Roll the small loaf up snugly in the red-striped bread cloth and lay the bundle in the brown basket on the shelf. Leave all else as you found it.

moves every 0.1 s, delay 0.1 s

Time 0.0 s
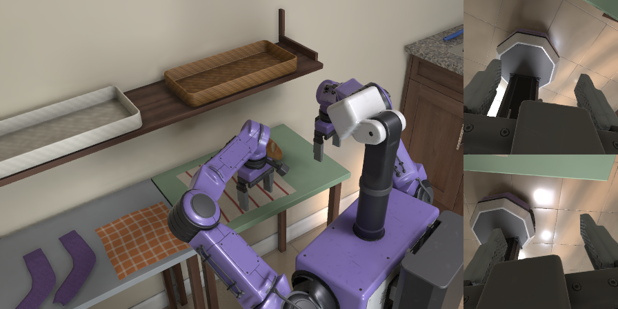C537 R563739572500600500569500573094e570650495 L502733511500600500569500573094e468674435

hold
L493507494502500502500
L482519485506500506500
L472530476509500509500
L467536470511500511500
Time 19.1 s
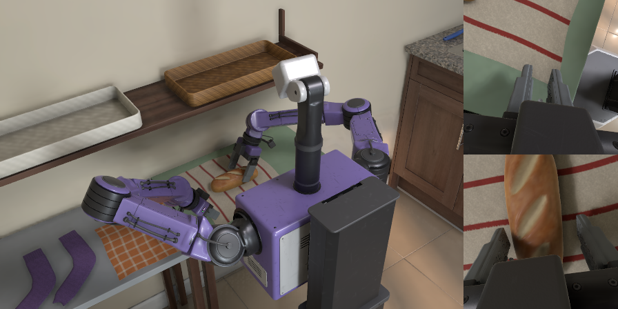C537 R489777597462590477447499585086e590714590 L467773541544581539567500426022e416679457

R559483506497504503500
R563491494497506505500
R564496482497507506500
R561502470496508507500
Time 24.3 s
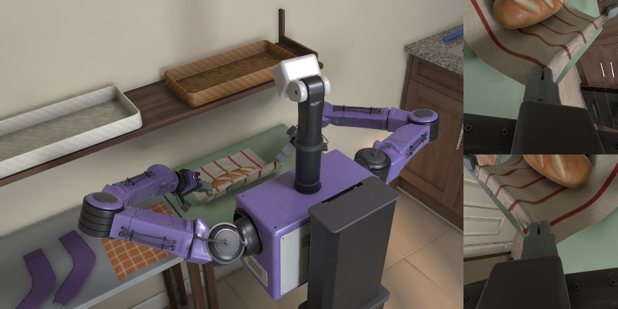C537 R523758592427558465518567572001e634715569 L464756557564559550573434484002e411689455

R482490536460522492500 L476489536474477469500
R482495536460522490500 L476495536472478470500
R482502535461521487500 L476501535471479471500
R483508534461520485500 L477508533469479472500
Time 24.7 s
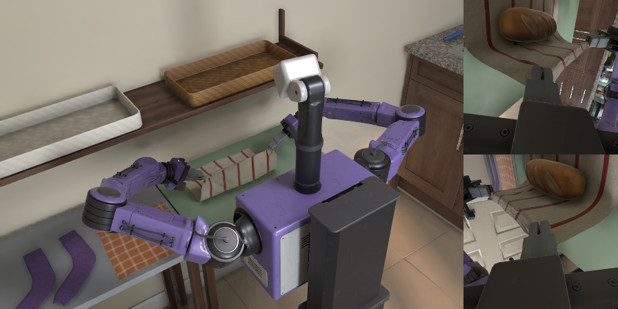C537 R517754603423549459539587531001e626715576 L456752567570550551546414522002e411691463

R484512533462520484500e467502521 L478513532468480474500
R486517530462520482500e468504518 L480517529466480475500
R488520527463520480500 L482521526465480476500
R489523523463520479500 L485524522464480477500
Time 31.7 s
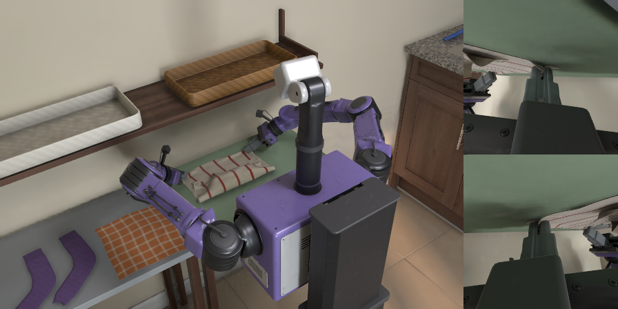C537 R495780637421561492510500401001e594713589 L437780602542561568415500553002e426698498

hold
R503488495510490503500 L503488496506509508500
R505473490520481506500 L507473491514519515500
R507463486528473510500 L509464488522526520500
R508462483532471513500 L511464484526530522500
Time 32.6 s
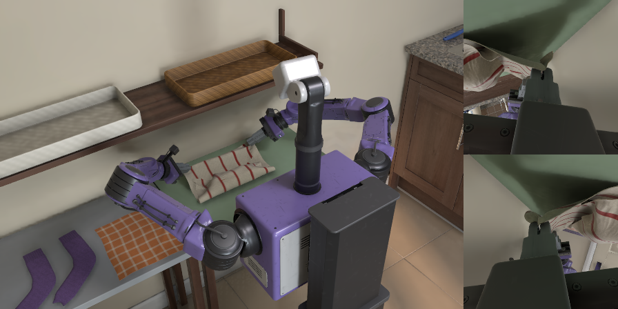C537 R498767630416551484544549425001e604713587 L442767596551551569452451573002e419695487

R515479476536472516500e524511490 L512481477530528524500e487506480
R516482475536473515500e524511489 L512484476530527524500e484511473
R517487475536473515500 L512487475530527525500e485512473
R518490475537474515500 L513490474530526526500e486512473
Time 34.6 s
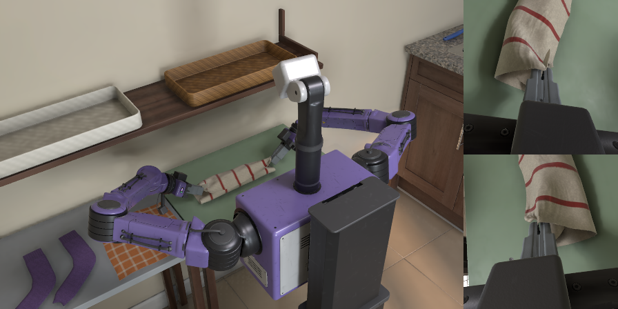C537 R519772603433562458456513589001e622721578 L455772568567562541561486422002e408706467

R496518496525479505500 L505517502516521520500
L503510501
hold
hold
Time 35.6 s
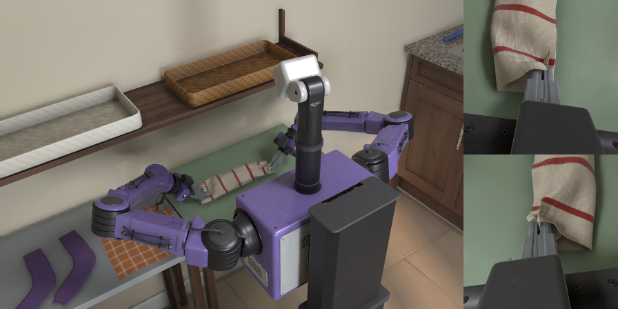C537 R518777602439569461437488577001e620722579 L456777568561569538542512410002e409707471

hold
hold
hold
R504497502 L496497497
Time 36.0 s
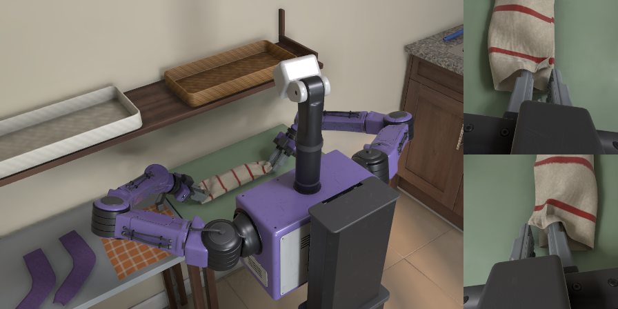C537 R518777602439569461437488577021e620722579 L456777568561569538542512410022e409707471

R511491506 L489492493
R511484507501502498500 L485487486499498500500
R505478505502504494500 L483485478498494500500
R492475499502506489500 L485486467495487501500
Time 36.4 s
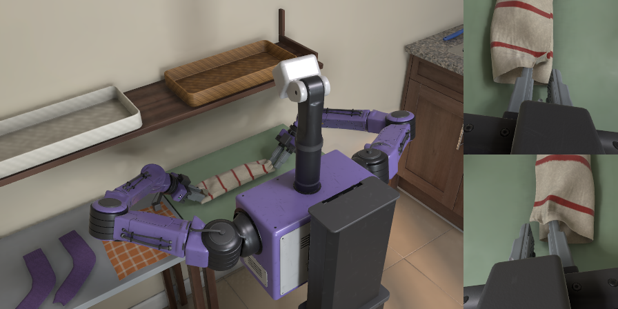C537 R520774604439570462438488578021e622722579 L453775566561569538543512411022e409706468

R478475494503509485500 L489488456492480503500e496481447
R465478490503510483500e474488516 L493490448490474503500
R456483490504510483500e461489521 L496491444489472503500
R449489491504509484500e453490523 L497491442489471503500
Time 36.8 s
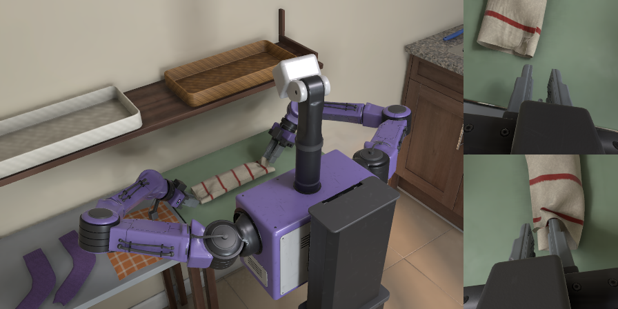C537 R513767602448579469444495583021e618718581 L450771552550574544561506421022e408701453

R445494493504509486500 L498491441489470503500
R454498494503507489500 L499493453491476502500
R470499496 L501495470494484501500
hold
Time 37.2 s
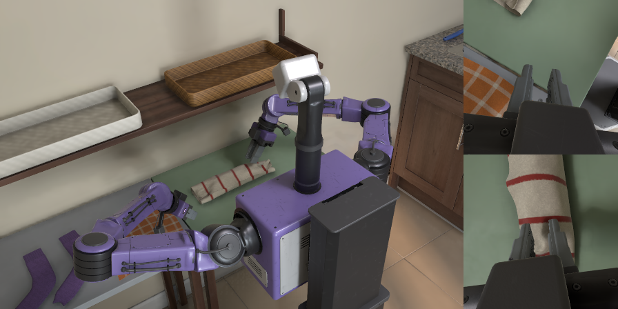C537 R498765599458588476451500587021e602714587 L449768535534580549582501442022e411699432

hold
R499501501500501500500
R500500500
hold
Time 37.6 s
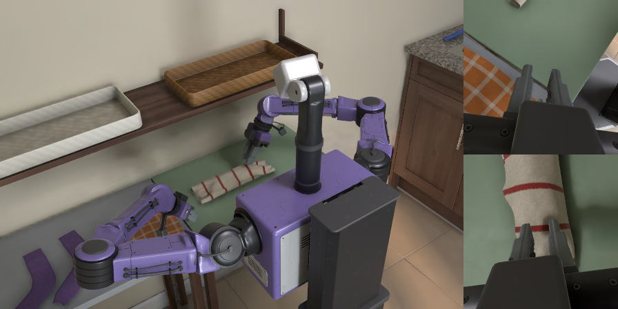C537 R496765600459588477452500588021e599713588 L449768533532582548584500446022e411701428

R500500499500500500540
R495501497500500500540
R488502492500500500540
R480504488500500500533
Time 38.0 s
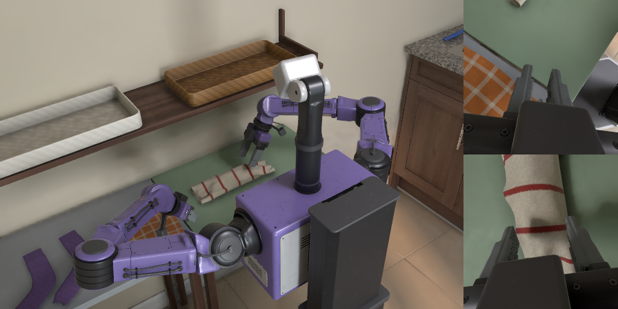C537 R495765599459588478452500588064e599713588 L449768533532582548584500446022e411701428

R476504485
R476508486
R478514487e481507504
R483521490e485510502
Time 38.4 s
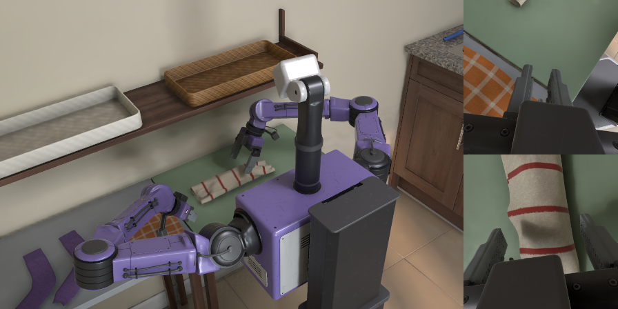C537 R488767594459588478452500588094e593713589 L449768533532582548584500446022e411701428

R487527492e489515501
R491530495
R493532496
R495527497
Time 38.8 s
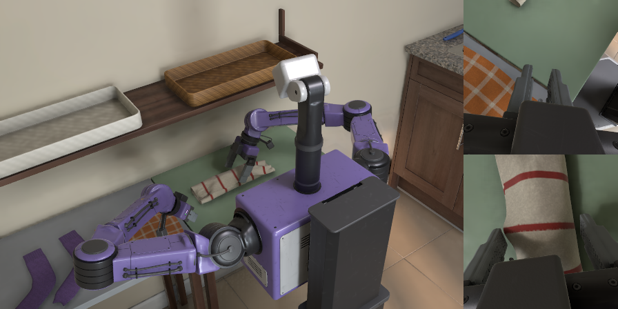C537 R484775592459588477452500588094e589717590 L449768533532582548584500446022e411701428

hold
hold
hold
hold
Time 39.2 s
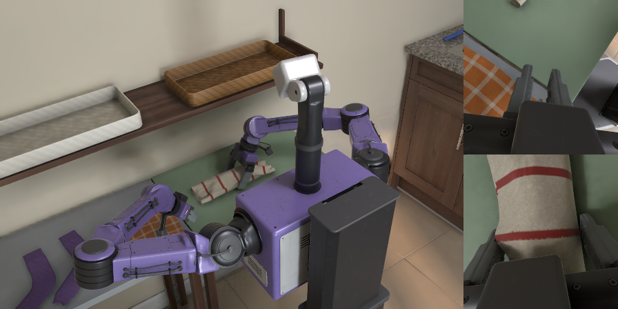C537 R483781591459588478452500588094e587719590 L449768533532582548584500446022e411701428

R500500500500500500497
hold
R500500500500500500497
hold
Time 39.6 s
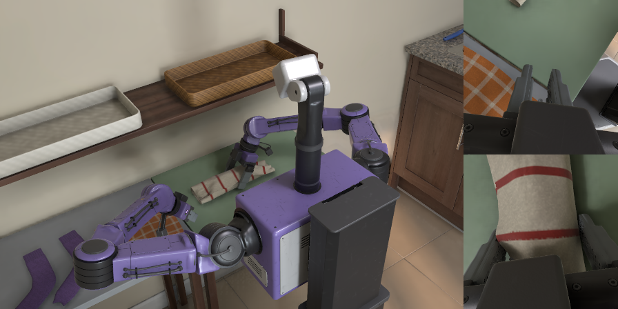C537 R483781591459588478452500588088e587719590 L449768533532582548584500446022e411701428

R500500500500500500497
hold
R500500500500500500497
hold
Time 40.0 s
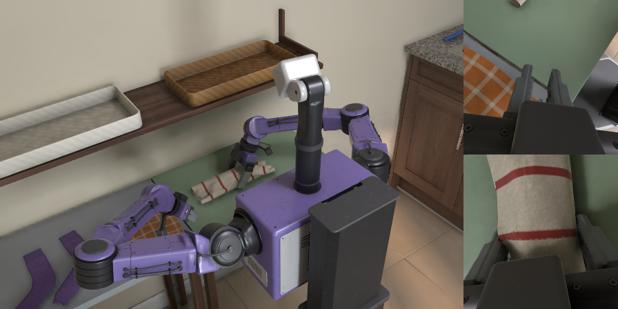C537 R483781591459588478452500588082e587719590 L449768533532582548584500446022e411701428

R500500500500500500497
hold
R500500500500500500497
hold
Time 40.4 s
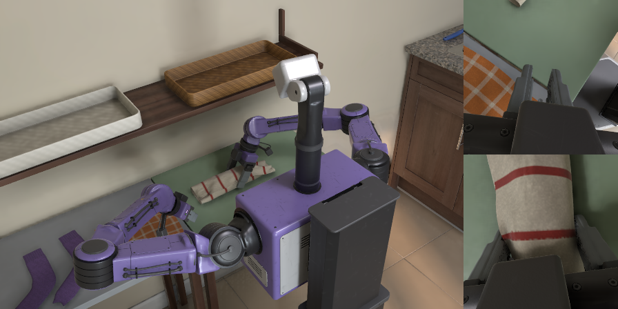C537 R483781591459588478452500588076e587719590 L449768533532582548584500446022e411701428

R500500500500500500497
hold
R500500500500500500497
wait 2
R502489496
R506478491
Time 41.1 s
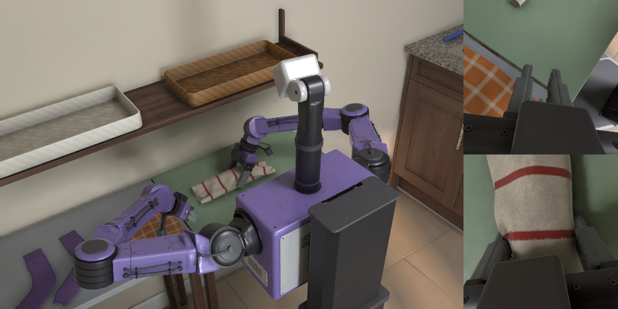C537 R483781591459588478452500588076e587719590 L449768533532582548584500446022e411701428

R512468480
R519464470e524483497
R525465459e530485495
R529465454e533485493 Le500499500
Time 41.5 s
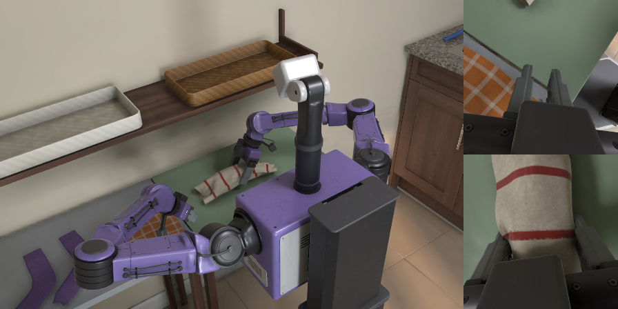C537 R487772585459588478452500588076e591715589 L449768533532582548584499446022e411701428

R531460455e532484492
R531453462 L500500500
R527444475499498499500
R523437488
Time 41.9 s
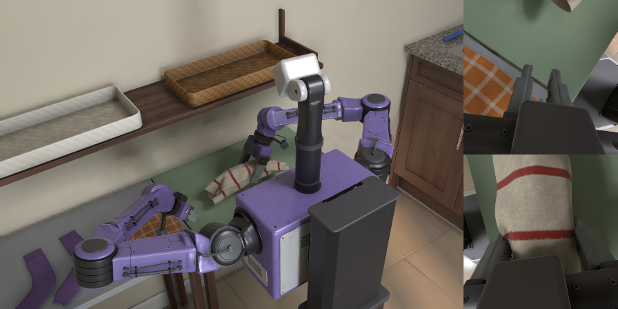C537 R496759572458588478452499588076e602710587 L449768533532582548584500446022e411700428

R519432498500497500500
R517429504e509478492
R516428507500498500500
R516428508499498500500
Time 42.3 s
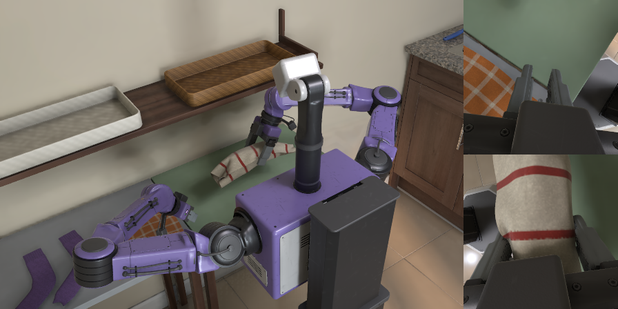C537 R502738571459588477451499587076e607702585 L449768533532582548584499446022e411700428

R515427508499498500500
R515427508500498500500
R515427508500498500500e495475494
R515428508500498500500
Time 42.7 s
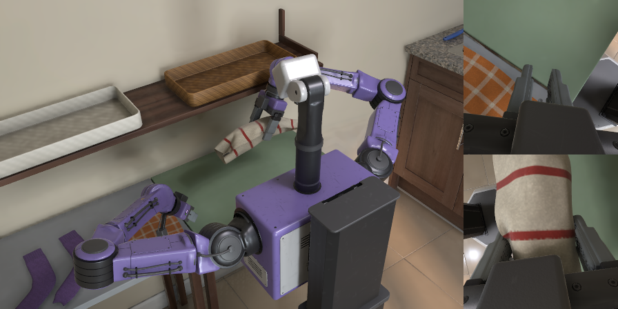C537 R507716574460588476449500586076e609695582 L449768533532582548584499446022e411701428

R514428508500498500500
R514432508500498500500
R510450506
R506471503
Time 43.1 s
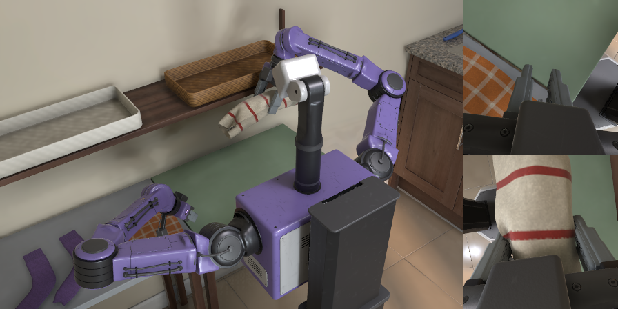C537 R511694577460588475447500585076e606686580 L449768533532582548584500446022e411701428

hold
hold
hold
hold
hold
